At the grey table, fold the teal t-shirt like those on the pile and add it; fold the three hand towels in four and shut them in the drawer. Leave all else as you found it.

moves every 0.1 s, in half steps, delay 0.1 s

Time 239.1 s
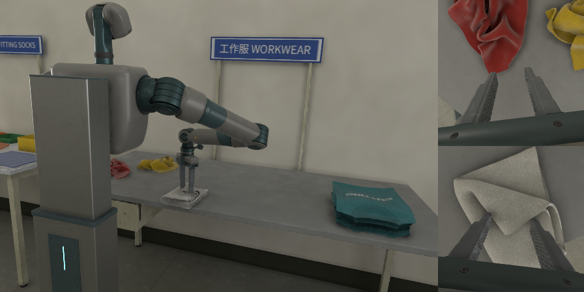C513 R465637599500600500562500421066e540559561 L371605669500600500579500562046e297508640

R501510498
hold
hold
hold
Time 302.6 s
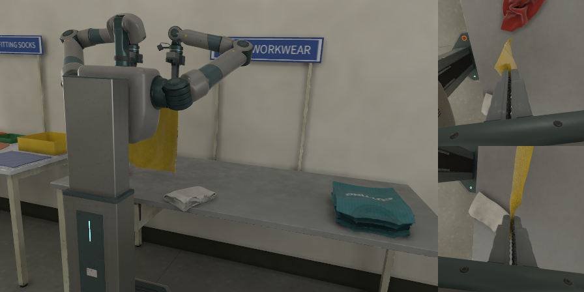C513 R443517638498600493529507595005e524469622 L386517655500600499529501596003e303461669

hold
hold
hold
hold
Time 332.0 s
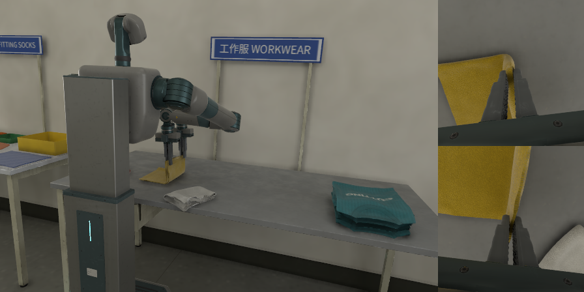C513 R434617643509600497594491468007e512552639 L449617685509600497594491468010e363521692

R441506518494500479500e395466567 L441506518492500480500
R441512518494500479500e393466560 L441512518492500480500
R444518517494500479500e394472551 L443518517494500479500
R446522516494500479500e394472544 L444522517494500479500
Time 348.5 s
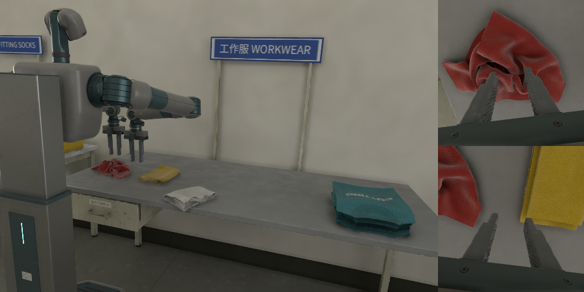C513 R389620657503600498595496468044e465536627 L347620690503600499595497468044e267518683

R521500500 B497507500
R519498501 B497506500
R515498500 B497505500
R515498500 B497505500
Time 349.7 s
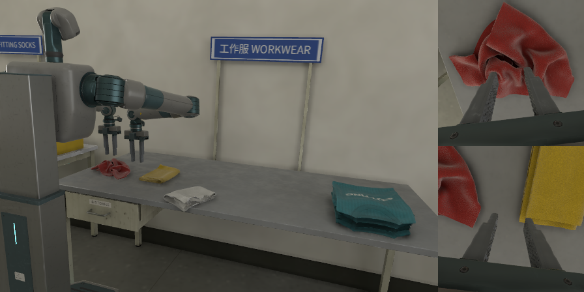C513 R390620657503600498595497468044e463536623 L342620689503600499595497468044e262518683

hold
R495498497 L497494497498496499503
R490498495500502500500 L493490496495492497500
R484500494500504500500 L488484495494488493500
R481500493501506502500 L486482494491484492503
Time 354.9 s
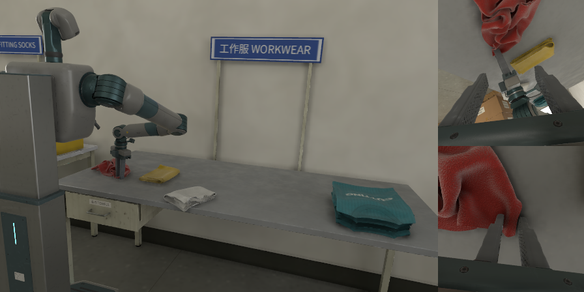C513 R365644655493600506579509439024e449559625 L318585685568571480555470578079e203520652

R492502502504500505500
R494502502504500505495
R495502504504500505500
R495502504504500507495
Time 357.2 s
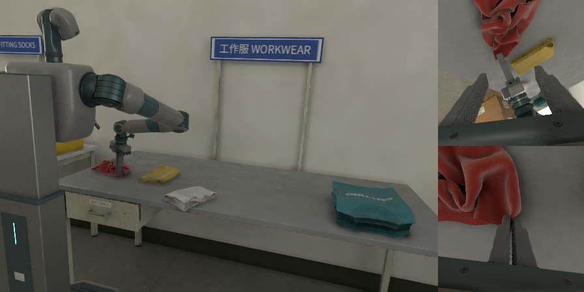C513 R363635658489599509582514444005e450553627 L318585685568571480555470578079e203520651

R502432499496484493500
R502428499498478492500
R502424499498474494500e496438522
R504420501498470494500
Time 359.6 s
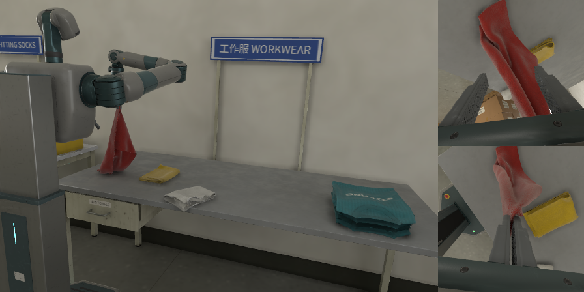C513 R365542658500600500579500561004e445488633 L318585685568571480555470578079e203519652

R506414486500460500500e496422472
R506416486500462500500e496432474
R506420486500464500490e494436475 L501498498
R506422486500466500500e495436470
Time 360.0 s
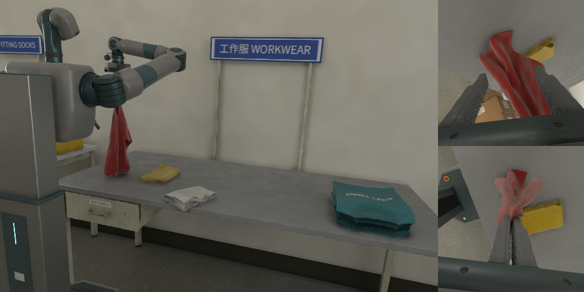C513 R366528656500600500562500578004e445476628 L318585685568571480555470578079e203519652

R506428486500468500500e494442473
R506432486500468500500e494444473
R506436486500470500500e494448473
R504440486500474500500e493458477
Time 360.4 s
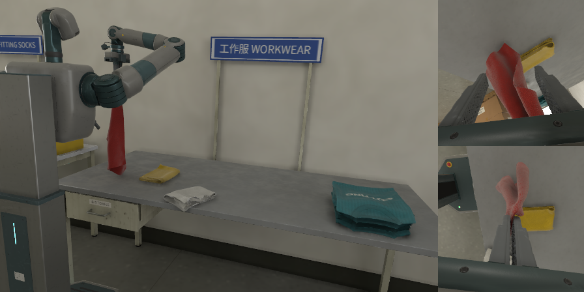C513 R367515654500600500546500589004e444465623 L318585685568571480555470578079e203519652

R504448486500476500500e493470483
R505454488500478500500e493472483
R503460491500482500500e495472483
R503466491500486500500e495472483
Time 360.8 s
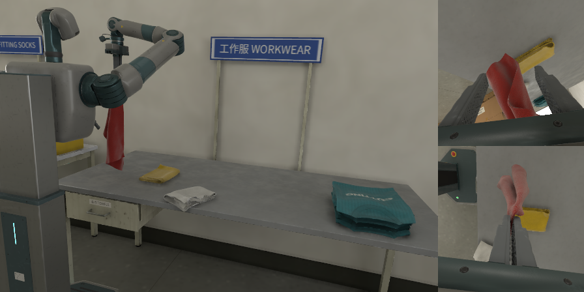C513 R367507652500600500534500594004e443459619 L318585685568571480555470578079e203519652

R502478493500490500500e497482489
R503488495e499494496
hold
hold
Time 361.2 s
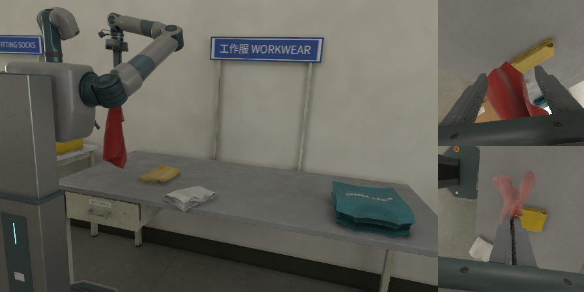C513 R368503652500600500529500596004e443457618 L318585685568571480555470578079e203519652

hold
hold
hold
hold
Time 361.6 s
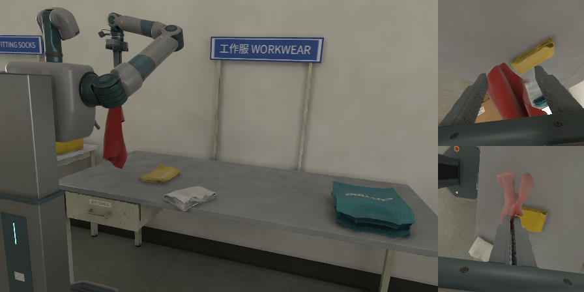C513 R368503652500600500529500596004e443457618 L318585685568571480555470578079e203519652

hold
hold
hold
hold
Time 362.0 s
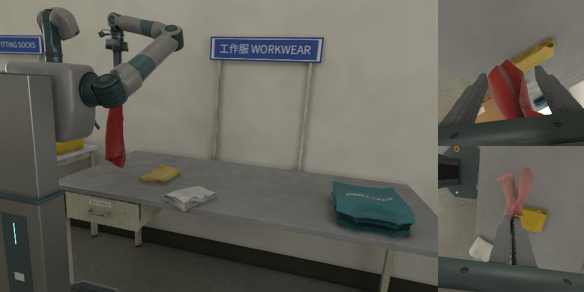C513 R368503652500600500529500596004e443457618 L318585685568571480555470578079e203519652

hold
hold
hold
hold
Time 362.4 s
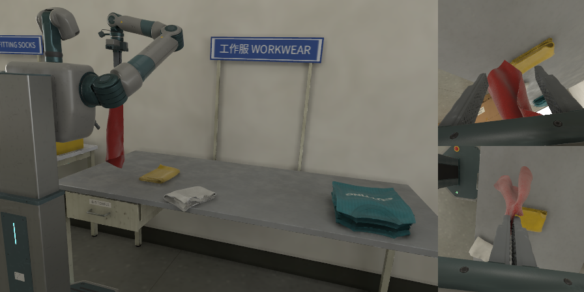C513 R368503652500600500529500596004e443457618 L318585685568571480555470578079e203519652

hold
hold
hold
hold
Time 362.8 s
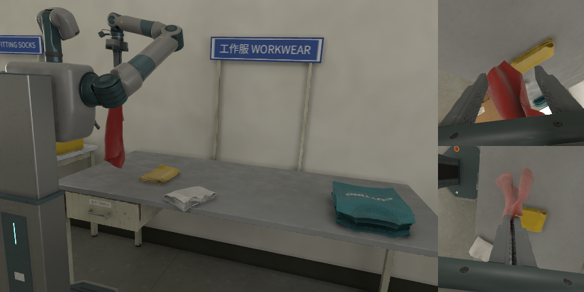C513 R368503652500600500529500596004e443457618 L318585685568571480555470578079e203519652

hold
hold
hold
hold
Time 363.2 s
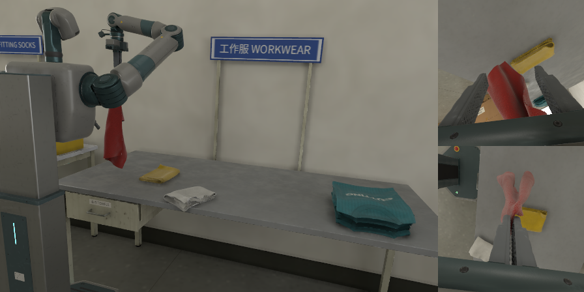C513 R368503652500600500529500596004e443457618 L318585685568571480555470578079e203519652

hold
hold
hold
hold
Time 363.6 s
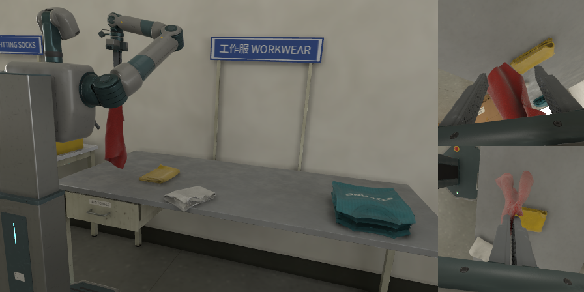C513 R368503652500600500529500596004e443457618 L318585685568571480555470578079e203519652

hold
hold
hold
hold
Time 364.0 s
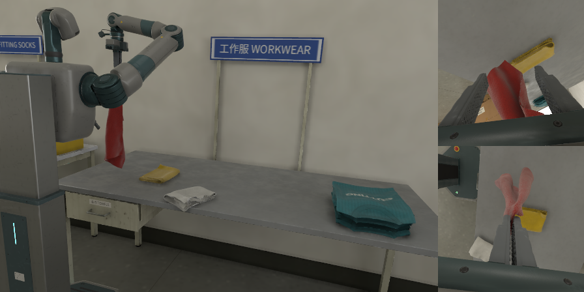C513 R368503652500600500529500596004e443457618 L318585685568571480555470578079e203519652

hold
hold
hold
hold
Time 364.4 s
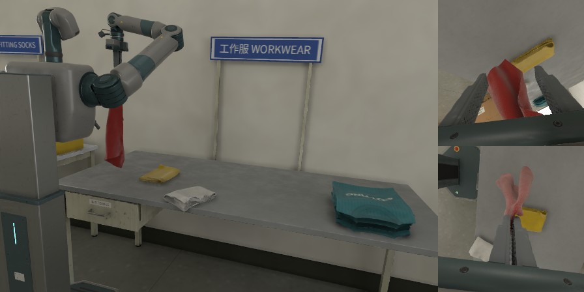C513 R368503652500600500529500596004e443457618 L318585685568571480555470578079e203519652

hold
hold
hold
hold
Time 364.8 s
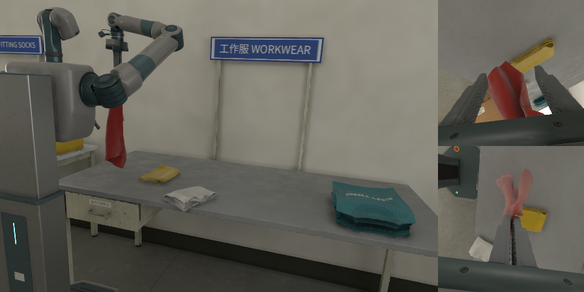C513 R368503652500600500529500596004e443457618 L318585685568571480555470578079e203519652

hold
hold
hold
hold
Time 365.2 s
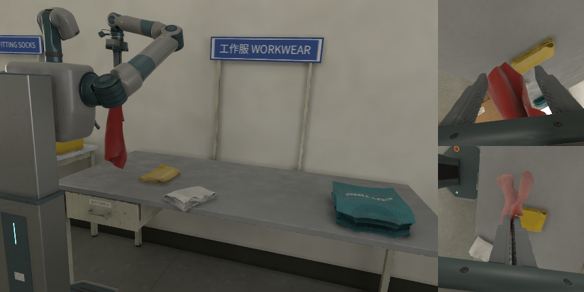C513 R368503652500600500529500596004e443457618 L318585685568571480555470578079e203519652

hold
hold
hold
hold
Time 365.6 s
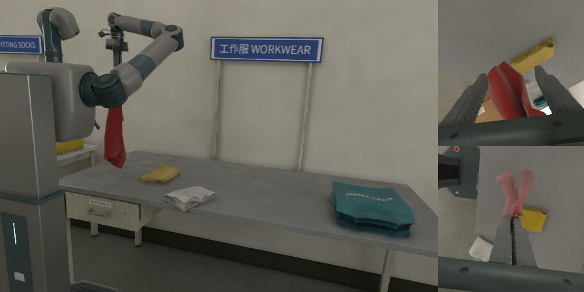C513 R368503652500600500529500596004e443457618 L318585685568571480555470578079e203519652

hold
hold
hold
hold
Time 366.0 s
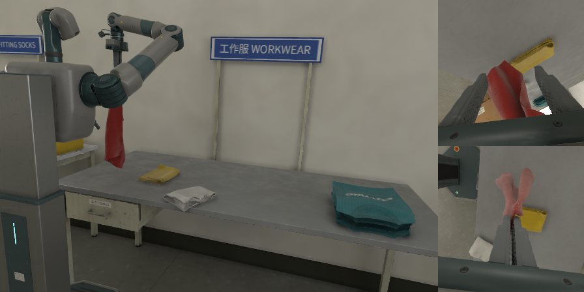C513 R368503652500600500529500596004e443457618 L318585685568571480555470578079e203519652

hold
hold
hold
hold
R501498496501494502500
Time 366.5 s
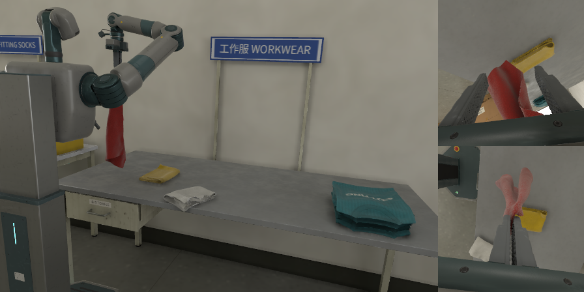C513 R368503652500600500529500596004e443457618 L318585685568571480555470578079e203519652

R501498496501490502500 L501496496498500501500
R501498496500486500500
R500498494500484500500 L501496496498500499500
R500498494500480500500 L501496496498500499500
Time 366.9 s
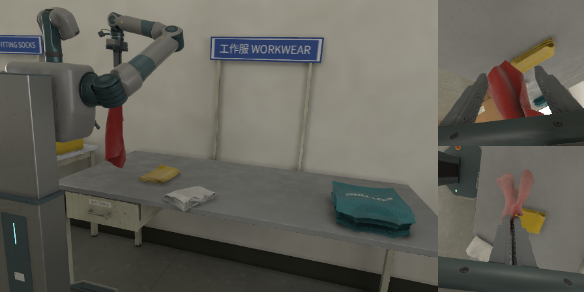C513 R367503652500600500522500597004e443457618 L318584685568570479555471579079e203519652

R500498494500478500500 L499496496495502497500
R500498494500476500500e498496499 L501496496495502497500
R500498494500474500500e497486490 L501496496495502497500
R500498494500472500500 L501496496495500497500
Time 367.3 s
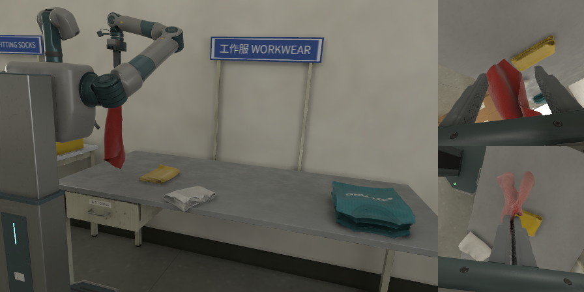C513 R367503651500600499509501600004e443457618 L317584685569569476555472579079e203520652

R500498492501470502500 L500494494495500497500
R500498492501468502500 L501494496493500498500
R500498494500468500500 L501494496493500498500
R500498494500466500500e497508509 L501496496493502498500
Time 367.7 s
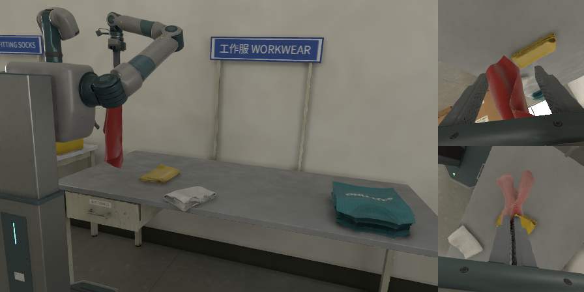C513 R367503651500600500491500600004e443458618 L317584684570567474554475580079e204521652

R498498492500464500500e496496499 L499496496493502498500
R499498490500462500500e498488492 L498494494493502496500
R499498490500462500500e499494496 L498494494493500496497
R500498492500460500500 L500494494493500496500
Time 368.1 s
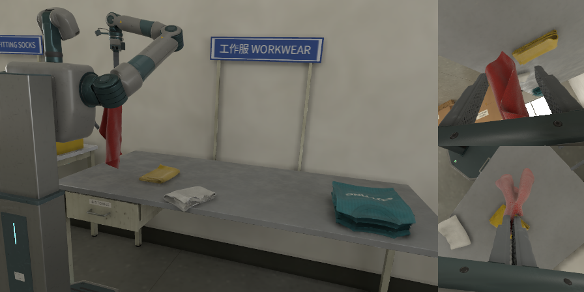C513 R366503650500600499470500595004e442456618 L317583684571564470555477580076e204521652

R500498492500458500500 L501494496493500498500
R500498494500458500500e497504505 L501494496493502498500
R498498492500458500500e498494494 L499494496493502496500
R499498490500456500500e499494496 L498494494493502496500
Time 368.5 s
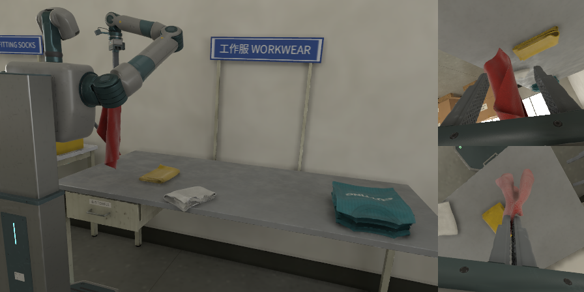C513 R366503649500600499448501585004e442457618 L317582684572561467555480581076e204522653

R497498490501456502500 L498492492491500497500
R499498490501456502500 L500492494491500497500
R500498492500454500500e498508507 L501494496491500497500
R500498492500454500500e495506506 L501494496493502496500
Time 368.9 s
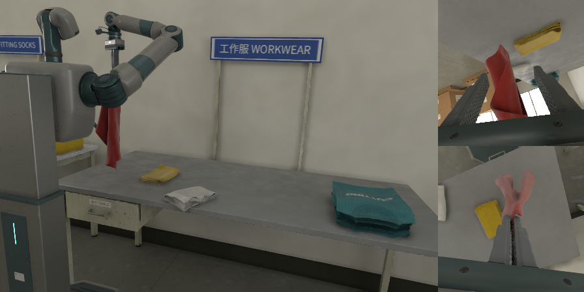C513 R365503648500600500427500569004e442458619 L316582683573558464555483582076e205523653

R498498492500454500500e495506506 L498494494493502496500
R497498490500454500500e497502503 L498494492491502497500
R499498490500454500500e498494499 L498494494491502497497
R499498490500454500500e498496501 L501494496491502497500
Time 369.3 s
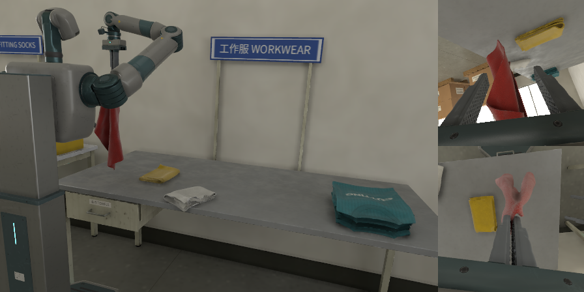C513 R365503647500600500411500546004e442457618 L316581683574554460555486582073e205524653

R500498492500454500500e497504505 L500494494491502497500
R500498492500456500500e497504503 L501492496493500496500
R498498492500456500500e498496499 L499492496493500496500
R497498490500456500500e498498501 L498492494493500496500
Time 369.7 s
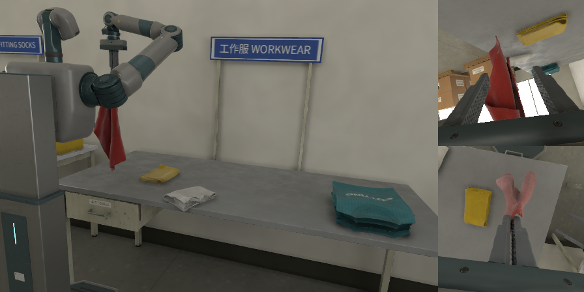C513 R364503646500600500402500522004e442457618 L315580682575550457555489583073e206525654

R497498490500456500500e498506507 L498494494491502497500
R499498490500456500500e499514511 L498494494491502497500
R500498492500458500500e498508507 L501494496491502497500
R500498494500458500500e497506505 L501494496493500496500
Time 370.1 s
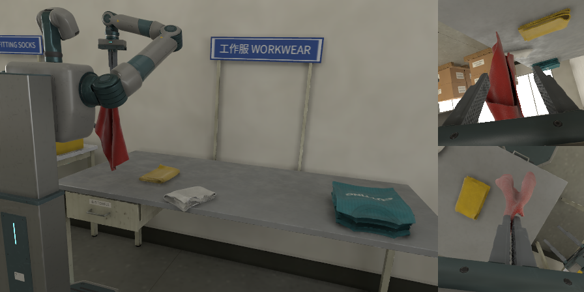C513 R364503645500600500400500496004e442457619 L315579682575546453556492583073e206526654

R500498492500460500500 L501494496493500496500
R499498490500462500500e499500502 L498494494493500496500
R499498490500462500500e498490494 L498492494493502498497
R500498492500464500500e499492496 L499492496493502498500
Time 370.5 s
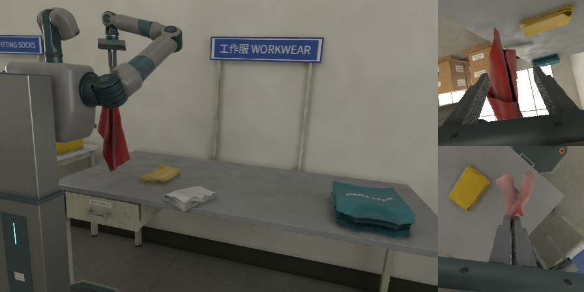C513 R363503645500600500404500473004e441456618 L315579682576542451556495583070e207527654

R500498492500464500500e499504502 L499494496493502498500
R500498494500466500500
R498500494500468500500 L501496496495500497500
R498498494500470500500 L501494496495500497500e504520501
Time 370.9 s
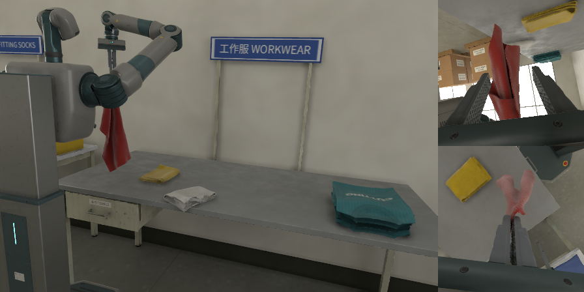C513 R363503644500600500411500454004e441457619 L314578682577539449556497582070e207528655

R500498492500472500500 L500494494495500497500e504522501
R500498492500474500500 L500496494495502497500e504524499
R500498494500476500500 L501496496495502497500e507516504
R501498496500478500500 L501496496495500497500e507516504
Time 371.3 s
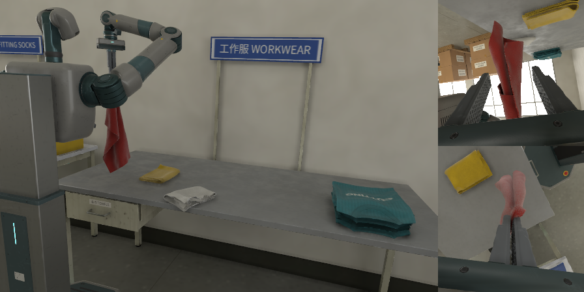C513 R363503643500600500418500442004e441458620 L314578681577537448557498582070e207531654

R501498496500480500500 L501494498496500499500
R500498494500482500500 L499496496496500499500
R500498494500486500500
R500498494500490500500
